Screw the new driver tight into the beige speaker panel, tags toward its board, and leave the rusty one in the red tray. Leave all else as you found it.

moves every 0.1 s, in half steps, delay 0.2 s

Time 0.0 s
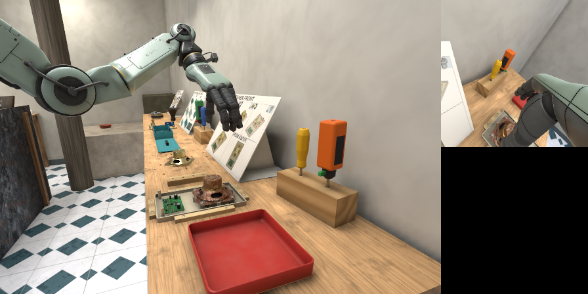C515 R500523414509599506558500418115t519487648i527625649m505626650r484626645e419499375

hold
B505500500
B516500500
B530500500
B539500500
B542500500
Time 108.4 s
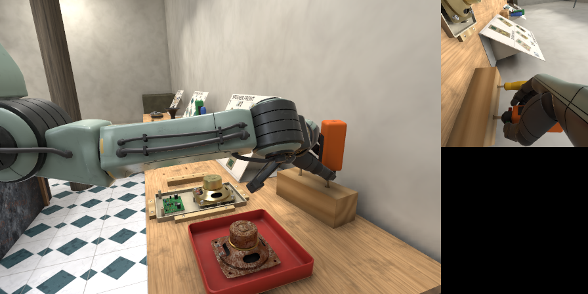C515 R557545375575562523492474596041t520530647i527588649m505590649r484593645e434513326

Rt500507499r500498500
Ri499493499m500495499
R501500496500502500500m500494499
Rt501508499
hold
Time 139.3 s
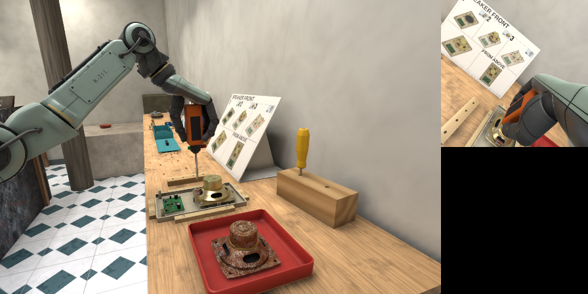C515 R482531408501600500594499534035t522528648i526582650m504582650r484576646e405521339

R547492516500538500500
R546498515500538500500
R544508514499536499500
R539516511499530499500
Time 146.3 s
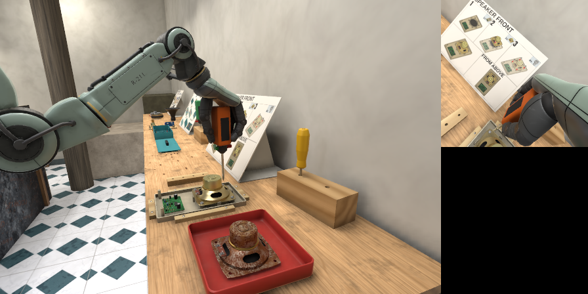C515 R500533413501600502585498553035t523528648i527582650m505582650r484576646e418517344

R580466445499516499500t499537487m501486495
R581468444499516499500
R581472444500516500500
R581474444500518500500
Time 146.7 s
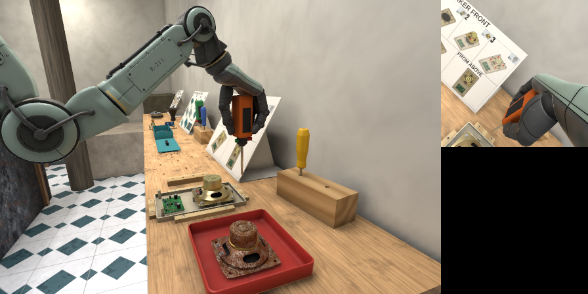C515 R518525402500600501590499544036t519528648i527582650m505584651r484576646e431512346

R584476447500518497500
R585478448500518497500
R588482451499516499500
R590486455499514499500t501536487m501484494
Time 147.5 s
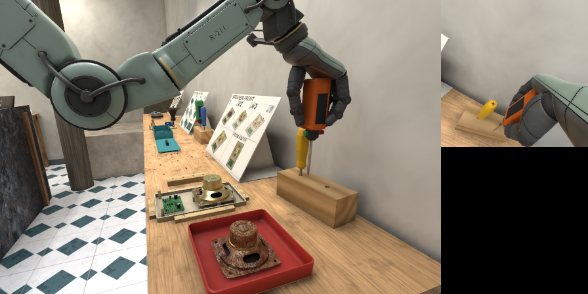C515 R553518381500600501597500523036t517528648i527582650m506584651r484576646e452500344

R506514500
R499502501
hold
hold
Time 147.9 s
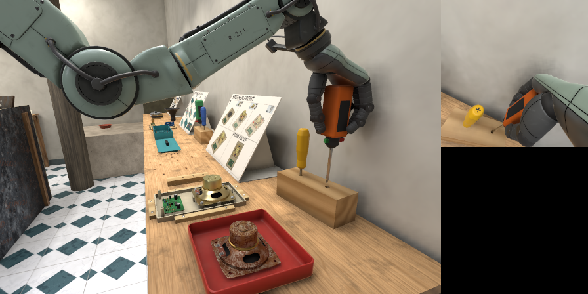C515 R561522379500600501598500521036t516528648i527581650m506585651r484576646e456497343

R500506500501500499500
R499514499
R497524497501496499500
R499530499501492499500
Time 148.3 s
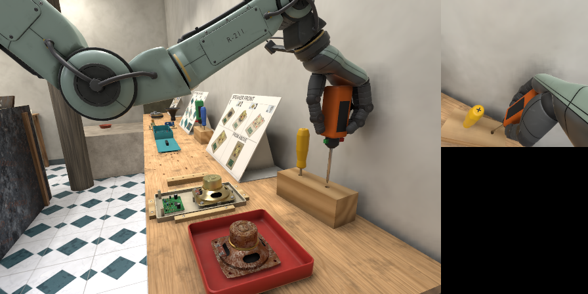C515 R561523379501600502598499521036t516528648i527581650m506585651r484576646e455498343

R499536499500490500500
R499540501500492500500
R497542500500494500500
R497538500499496499500
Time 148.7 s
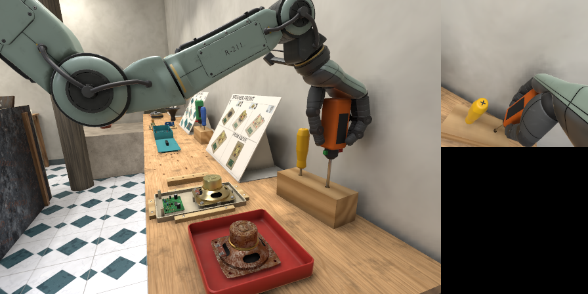C515 R561530379501600502596498526036t516528648i527581650m506585651r484576646e454499342

R497532500
R499524499501498499500
R499512499
R500500500500500500500
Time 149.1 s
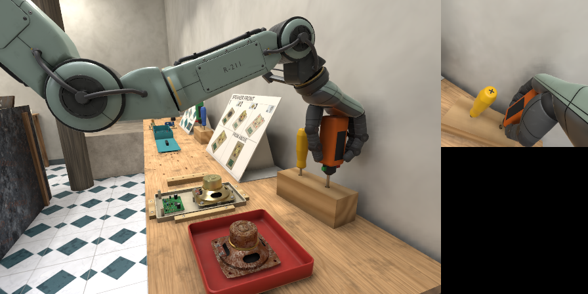C515 R561539379501600501596498529036t516528648i527581650m506585651r484576646e452501341

hold
hold
R499500499t502519495i500488497m500491497
Rt501500500i500499500m500499500
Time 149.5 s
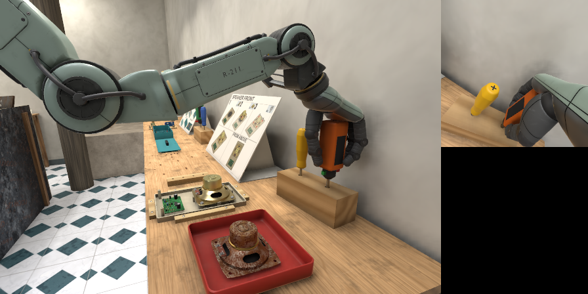C515 R561540379501600502595498530036t516528648i527581650m506585651r484576646e452501341

Rt500499500i500501500m500501500r500501500
hold
R499500501t500501500i500501500m500501500r500502500
Rt500500499i500501500m500501500r500502500
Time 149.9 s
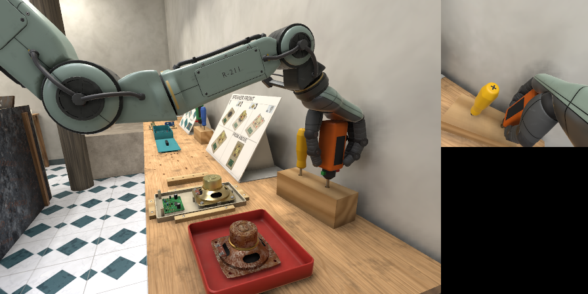C515 R561540379502600502595498530040t516525648i527583650m506586651r484576646e451501340

R500500500t500496500i500505500m500505500r500506500
Rt502494500i500509499m500507499r500511500
Rt503492501i500509500m500508499r500513500
Rt503496501i500506500m499503499r500511500
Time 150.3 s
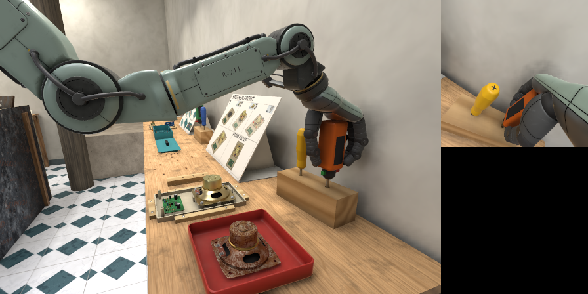C515 R561540379502600502595498530048t516522648i527588650m506591651r484583646e452501341

hold
Rt501501500
hold
hold
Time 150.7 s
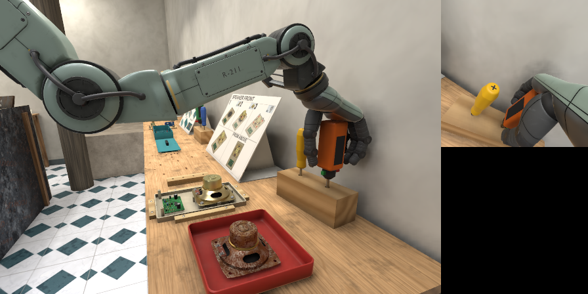C515 R561540379502600502595498530056t519518648i527594650m505594650r484594646e452501340

hold
R499490501497496500500
R496478504491494498500
R492474512481490494500
R488478519474486493500
R488480525468488490500
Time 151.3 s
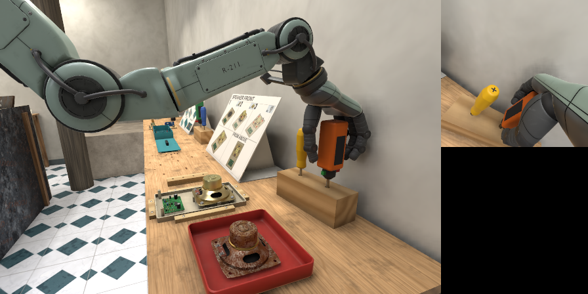C515 R560537379503600497594498533056t519519648i527594650m505594650r484594646e452501341

R487484526467490489500
R484484529468494487500
R484486532468496487500t500498500i500501500m500501500r500502500
R483490533467496486500t500495500i500505500m500505500r500506500
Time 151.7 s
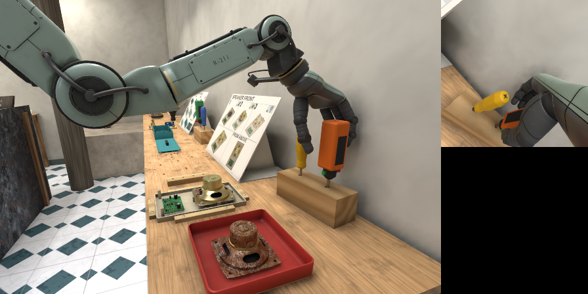C515 R557533384513595472591499542056t519519648i527594650m505594650r484594646e449501349

R483492533468498484500t500492500i500508500m500508500r500509500
R483494533470500486500t500490500i500510500m500510500r500510500
R483494533473500489500t500489500i500511500m500511500r500510500
R484488532483496492500t500491500i500509500m500509500r500509500
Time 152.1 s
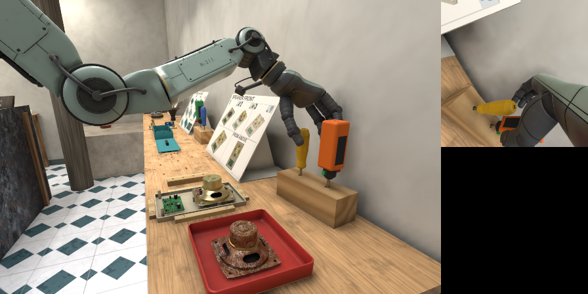C515 R555530390523585453590500543068t519513649i528600650m505600650r484601646e446501355

R486476530490494493500
R486458528490490493500
R484444526487486494500
R488450519487486494500t500499500
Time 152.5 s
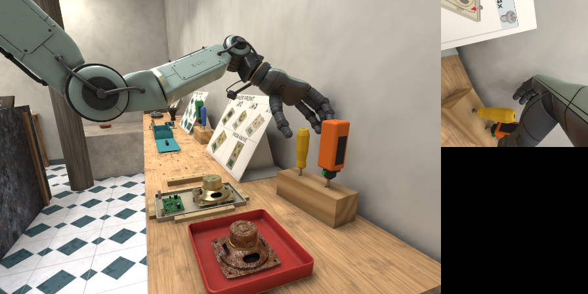C515 R551524397531576443588499547089t519502649i528611650m505610650r484611646e442500362

R493468510491490495500
R497486503
hold
hold
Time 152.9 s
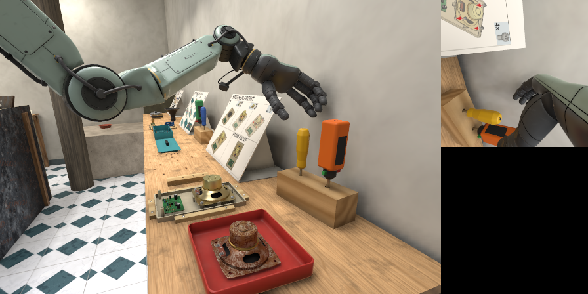C515 R550516400538571441584499554090t519501648i528611650m505611650r484612646e441501363

R501500499
hold
hold
R500500500
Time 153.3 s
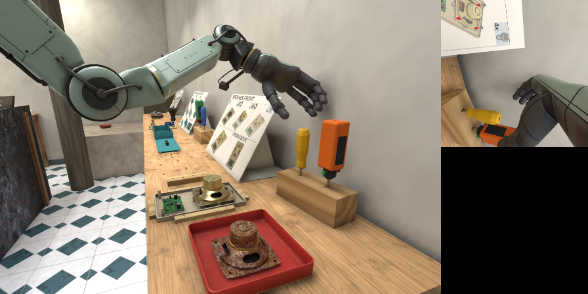C515 R550516400538571441584500554090t519501649i528611650m505611650r484612646e441500363

hold
hold
hold
hold
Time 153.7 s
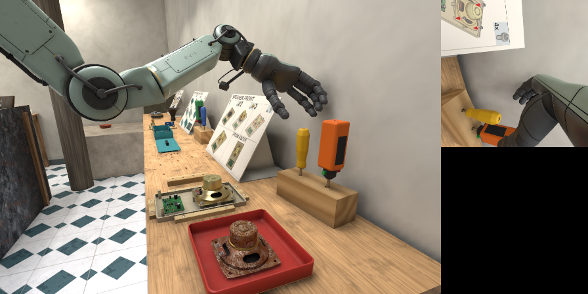C515 R550516400538571441584500554090t519501649i528611650m505611650r484612646e441500363

done
